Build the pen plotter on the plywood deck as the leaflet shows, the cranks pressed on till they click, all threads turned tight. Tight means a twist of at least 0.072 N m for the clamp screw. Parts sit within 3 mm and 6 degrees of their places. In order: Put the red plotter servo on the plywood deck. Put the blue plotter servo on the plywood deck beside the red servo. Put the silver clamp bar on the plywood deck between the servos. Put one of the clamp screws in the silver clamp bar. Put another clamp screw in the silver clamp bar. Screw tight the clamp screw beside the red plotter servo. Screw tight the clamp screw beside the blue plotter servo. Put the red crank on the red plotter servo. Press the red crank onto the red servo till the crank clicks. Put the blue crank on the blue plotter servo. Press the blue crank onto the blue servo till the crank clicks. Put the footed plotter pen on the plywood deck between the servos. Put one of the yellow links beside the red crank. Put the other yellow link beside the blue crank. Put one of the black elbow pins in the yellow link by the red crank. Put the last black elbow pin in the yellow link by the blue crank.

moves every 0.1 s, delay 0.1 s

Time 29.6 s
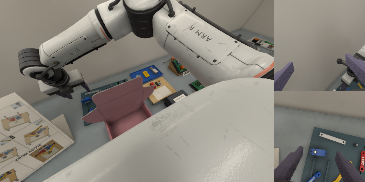C553 R423600321483594529587500549080e504514317 L393500273511528595598513485128e377548175 E470554

hold
hold
R500500500
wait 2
R500506501500500500484
R499511502500500500480
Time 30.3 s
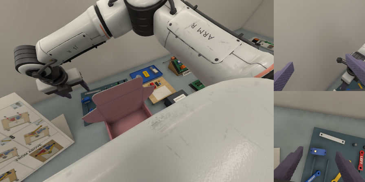C553 R423601322483594529587500549080e504514317 L393500273511528595598513485128e377548175 E470554

R499514502
R499513501
R499513501
R499513502
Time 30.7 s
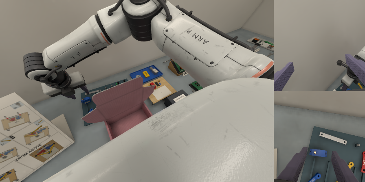C553 R422607322483594529587500549060e503518317 L393500273511528595598513485128e377548175 E470554

R499513502
R499513502
R500514501
R499515501
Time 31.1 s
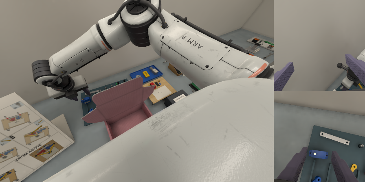C553 R422613323483594529587500549060e501521317 L393500273511528595598513485128e377548175 E470554

R499514501
R500513500
R500508500
hold
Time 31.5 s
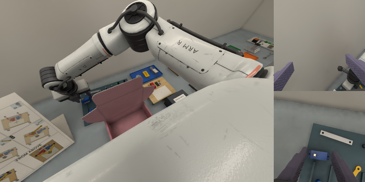C553 R422618323483594529587500549060e501524317 L393500273511528595598513485128e377548175 E470554

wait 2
R500499500500500500460
R500499500500500500460
R500500500500500500460
hold
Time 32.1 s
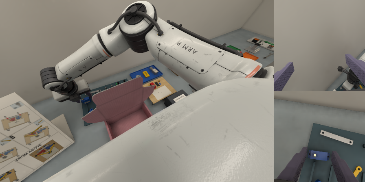C553 R422618323483594529587500549056e501524317 L393500273511528595598513485128e377548175 E470554

R500500500500500500460
R500500500500500500490
R500500500500500500490
R500500500500500500490
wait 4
R503492500500499500500
R508483501500497499500e510484505
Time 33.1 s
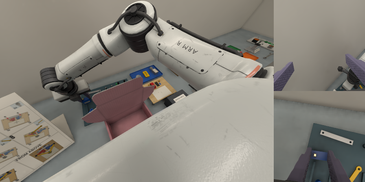C553 R422617323483594529587500549039e501523318 L393500273511528595598513485128e377548175 E470554

R520476504500491499500e522476513
R532473506499486499500
R539473507499483500500
R542475508499482500500
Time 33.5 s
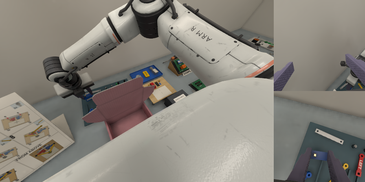C553 R434605325478594526576500565039e516513325 L393500273511528595598513485128e377548175 E470554

R542476508499482499500
R543477509500482499500
R545480510500482499500
R546482511500482499500e559493507
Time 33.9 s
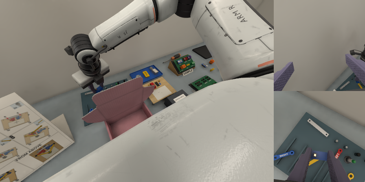C553 R453596329472594519556500583039e541507333 L393500273511528595598513485128e377548175 E470554

R547483512499482499500
R549486513499482499500
R550490515500481499500
R550493516500481499500
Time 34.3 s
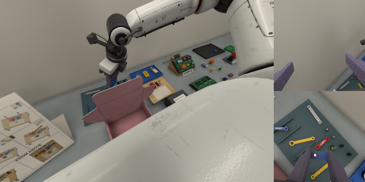C553 R474589335468594510531500595039e568509333 L393500273511528595598513485128e377548175 E470554

R550496516500482499500
R550500516500482499500e551518485
R549504516500482500500e545516482
R547506516500482500500e539518482
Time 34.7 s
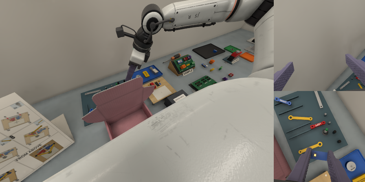C553 R495589342466594501504500600039e591517326 L393500273511528595598513485128e377548175 E470554

R545509514500481499500
R544512513500481499500
R543514512500482499500
R542516512500482499500
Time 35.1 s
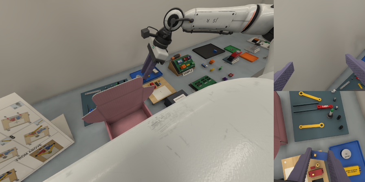C553 R512593347467594493480501598039e604525319 L393500273511528595598513485128e377548175 E470554

R540520511500482500500
R537522510501483500500
R527522507501487499500
R516520504500492499500
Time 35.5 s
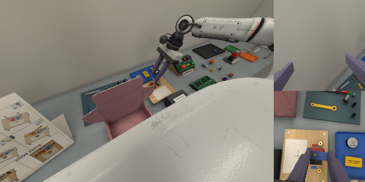C553 R529602351469594485456500590039e608530315 L393500273511528595598513485128e377548175 E470554

R507512501
R502504500
hold
hold
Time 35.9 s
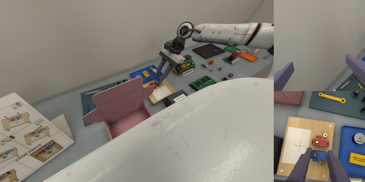C553 R532606352471594483452501588039e608530316 L393500273511528595598513485128e377548175 E470554

hold
hold
R499505500499499503500
R499510500498499505500
R500510501
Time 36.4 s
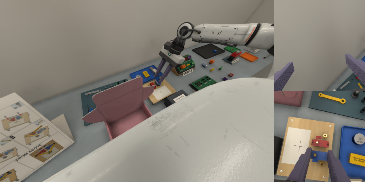C553 R531608352468593482451500587039e608531315 L393500273511528595598513485128e377548175 E470554

R500507501500500502500
R499506500
R500505500
hold
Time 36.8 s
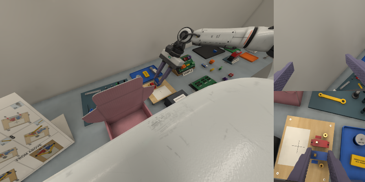C553 R531610352466592481451500587039e608531316 L393500273511528595598513485128e377548175 E470554

hold
R500502500
R500499500
R500496500500499500500
R500494499
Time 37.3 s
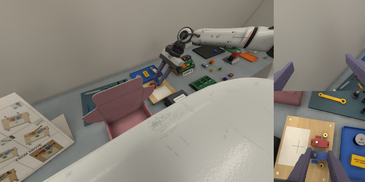C553 R531610352466592481451500587039e608531315 L393500273511528595598513485128e377548175 E470554

R500495500
hold
hold
hold
R499503499
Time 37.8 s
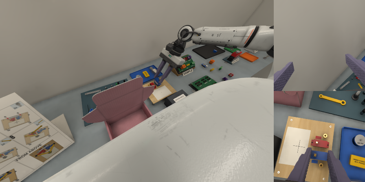C553 R531608352466592481450500587039e609531315 L393500273511528595598513485128e377548175 E470554

R499506499500499500500
R500507499
R500506500
hold
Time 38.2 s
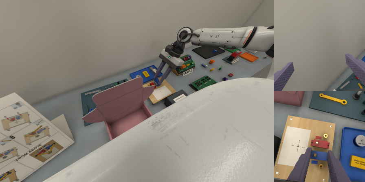C553 R531610352466592480449500586039e608531316 L393500273511528595598513485128e377548175 E470554

R500505500
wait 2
R501502500
R500499500
R500496500
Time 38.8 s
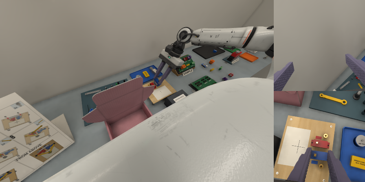C553 R531610352466592480449500586039e608531316 L393500273511528595598513485128e377548175 E470554

R500494500
hold
R500498500
Re499497500
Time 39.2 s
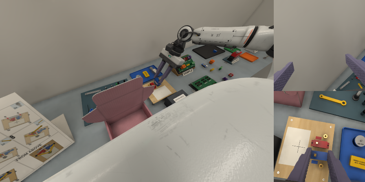C553 R531608352466592480450500586039e608531315 L393500273511528595598513485128e377548175 E470554

hold
hold
R501504500
R502507500500501500500
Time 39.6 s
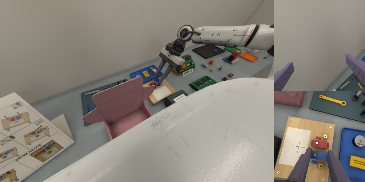C553 R531609352466592480449500586039e608531316 L393500273511528595598513485128e377548175 E470554

R501507500
R500505500
hold
hold
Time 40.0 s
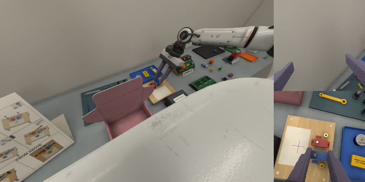C553 R532610352466592481450499587039e608531316 L393500273511528595598513485128e377548175 E470554

R500502500
R500499500
R500496500
R500494500
R500495500
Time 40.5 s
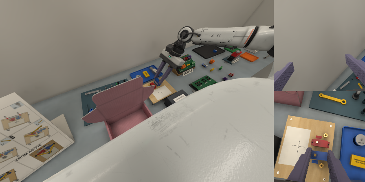C553 R532609352466592481450500587039e609531315 L393500273511528595598513485128e377548175 E470554

hold
hold
hold
R500503500
R500507499
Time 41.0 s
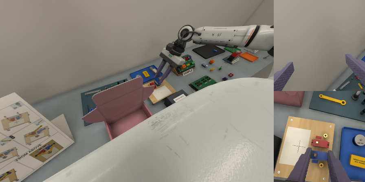C553 R532609352466592481450500587039e609531315 L393500273511528595598513485128e377548175 E470554

R500508499
R500506499
hold
hold
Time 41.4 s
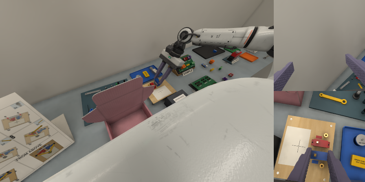C553 R532610352466592481450499587039e608531315 L393500273511528595598513485128e377548175 E470554

hold
R500502500
R500499500
R500496500
R500494500
hold
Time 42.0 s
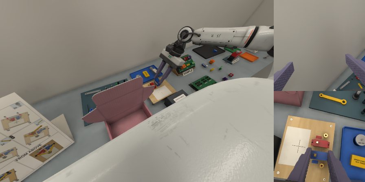C553 R532609352466592481450500587039e609531315 L393500273511528595598513485128e377548175 E470554

hold
R500499500
hold
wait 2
R499503501500499500500
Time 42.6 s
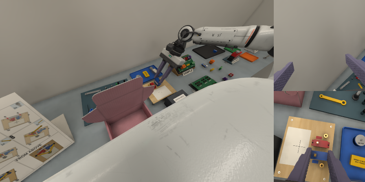C553 R532608352466592481450500587039e609531315 L393500273511528595598513485128e377548175 E470554

R499506501
R499507501
R500506500
hold
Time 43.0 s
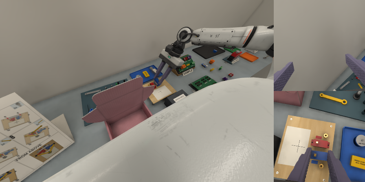C553 R531610352466592480449500586039e608531316 L393500273511528595598513485128e377548175 E470554

R500505501
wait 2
R500502501
R500499501
R500496501
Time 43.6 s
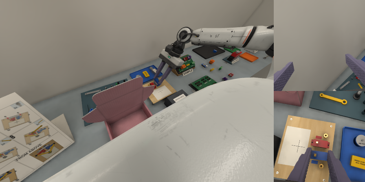C553 R531610352466592480449500586039e608531316 L393500273511528595598513485128e377548175 E470554

R500494500
hold
hold
hold
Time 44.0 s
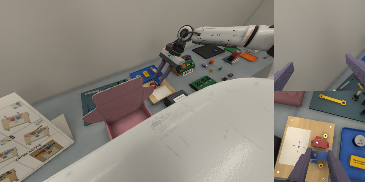C553 R531608352466592481449500586039e608531315 L393500273511528595598513485128e377548175 E470554

R500501500501501497500
R500503500502502495500
R500504500502502496500
R501504500
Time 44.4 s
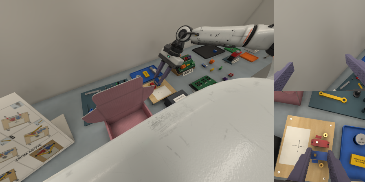C553 R531610352470594483451500587039e608531316 L393500273511528595598513485128e377548175 E470554

R501504500
R500504500
R500503500
hold
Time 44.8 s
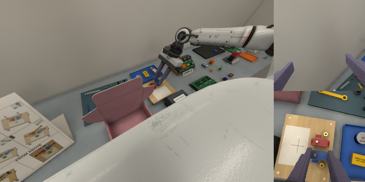C553 R531611352470594483451500587039e607531316 L393500273511528595598513485128e377548175 E470554

hold
hold
R500504500
R500508500
R500510500
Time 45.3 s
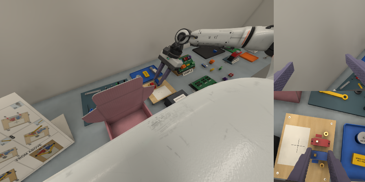C553 R532614352470594483452500587039e607531316 L393500273511528595598513485128e377548175 E470554

R500509500e497497502
R500508500
R499505500
hold
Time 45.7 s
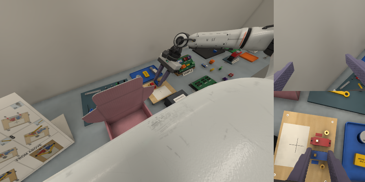C553 R531617352470594483452500587039e606531317 L393500273511528595598513485128e377548175 E470554

hold
hold
R500501500500500500510
R500501500500500500509
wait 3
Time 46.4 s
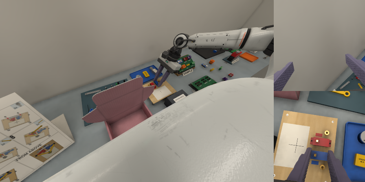C553 R531617352470594483452500587048e606531317 L393500273511528595598513485128e377548175 E470554

hold
R499495499
R495486499499501501500
R484480498499502502497
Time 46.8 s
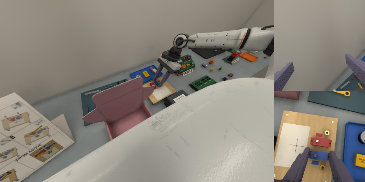C553 R531615352470594483452500588048e607530317 L393500273511528595598513485128e377548175 E470554

R468480495499502502500
R456482492499502502500
R451485491499502502500
R450488491499502503493e474490518
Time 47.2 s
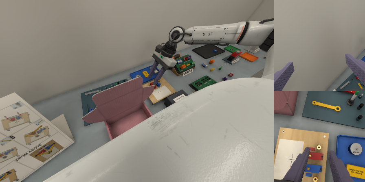C553 R516607349467593483455500589045e599527323 L393500273511528595598513485128e377548175 E470554

R450490492499503504500e470489518
R449492493499503503496
R448495493499503503500
R448499493499504504500
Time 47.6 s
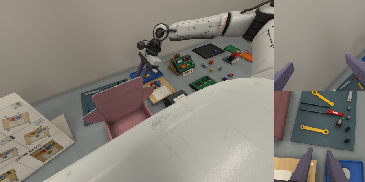C553 R491603345463591483458500591034e584523331 L393500273510528595598513485128e377548175 E470554

R449502494499504504500
R449504496499504504500e460499512
R448505497499503504500e458499510
R448506497499503503500
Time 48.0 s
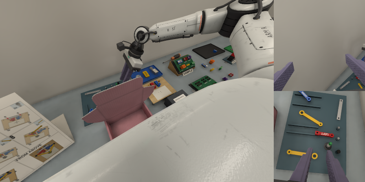C553 R469604343457589483463500593034e567523336 L393500273510528595598513485128e377548175 E470554

R449507498499503503500
R449509498500503503500
R449510498500502502500
R450510497
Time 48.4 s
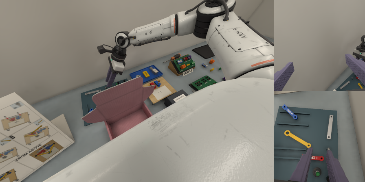C553 R449607342454587483467501594034e547527338 L393500273510528595598513485128e377548175 E470554

R452511497500501501500
R458510497
R469509497501501501500
R481505499
